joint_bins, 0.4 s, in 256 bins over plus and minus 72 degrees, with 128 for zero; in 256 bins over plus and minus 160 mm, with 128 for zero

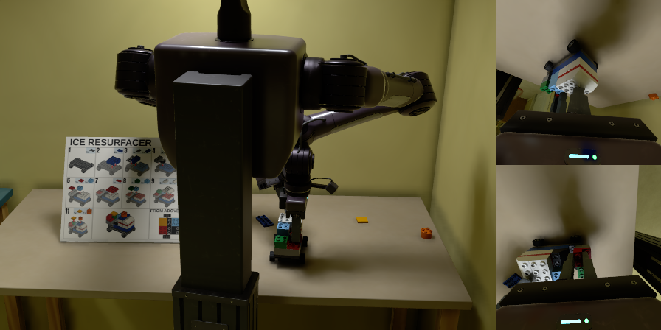R joints 76 34 -118 130 -69 -32 88, 234 -118 87, 0 0 -100, -100 -7 0, 15. L joints 70 19 -99 92 -57 11 30, 327 -83 115, -38 -44 -81, 76 -65 0, 0. Torso joints 811. Base. Camera -1221 -322 852, 91 21 -36, 22 -97 0

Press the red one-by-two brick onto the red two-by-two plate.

130 128 130 133 123 130 135 0 128 128 128 128 128 128 128 3 128 128 128 128
